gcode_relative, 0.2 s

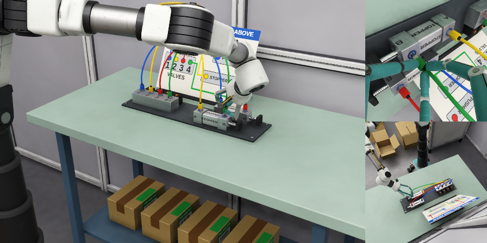R 579 -474 97, 58 52 -63, 47 43 77, 11, tips 0 -20 199, 8 2 199, -8 2 199. Base. Camera -763 -1052 759, 78 44 -44, 48 -88 -3

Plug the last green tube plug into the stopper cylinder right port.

G91 G1 X-0.2 Y1.5 Z-0.6 A-5.4 B5.5 C-0.2 S8.2
